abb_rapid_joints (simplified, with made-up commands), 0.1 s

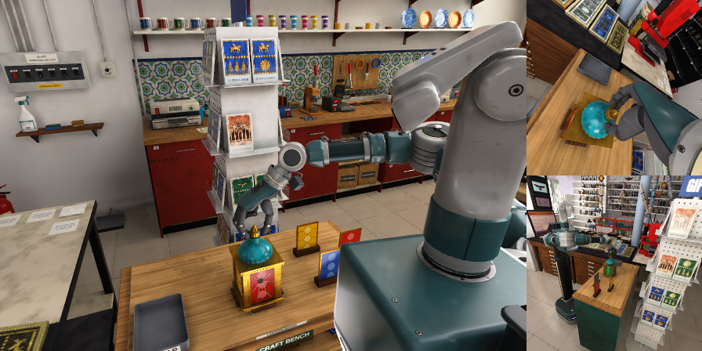R joints 105 13 -101 88 118 -48 -23, 483 180 1025, 0 -1 -100, -1 100 -1, 34, tips 15 22 124, 24 71 125, 7 71 125, -10 40 63, -22 40 56. Torso joints 672. Base. Camera -198 266 1482, 91 -15 -40, -17 -99 -2
MoveAbsJ [105.3,12.5,-101.3,88.4,118.4,-48.3,-23.1], v10, fine, tool0;
g_MoveTo 33.7;
Set_thumb [14.6,22.5,124.1];
Set_index [24.1,70.9,125.3];
Set_middle [6.6,71.4,125.4];
Set_ring [-9.9,40.4,62.9];
Set_little [-21.8,40.1,56.3];
Set_torso [671.7];
Set_base [0.0,0.0,0.0];

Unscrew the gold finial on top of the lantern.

MoveAbsJ [116.0,11.3,-112.5,96.3,109.1,-35.2,8.6], v500, fine, tool0;
g_MoveTo 33.8;
Set_thumb [14.7,22.6,124.1];
Set_index [24.1,71.0,125.2];
Set_middle [6.5,71.5,125.3];
Set_ring [-9.9,41.0,65.2];
Set_little [-21.5,38.8,59.1];
Set_base [-0.1,0.0,0.0];
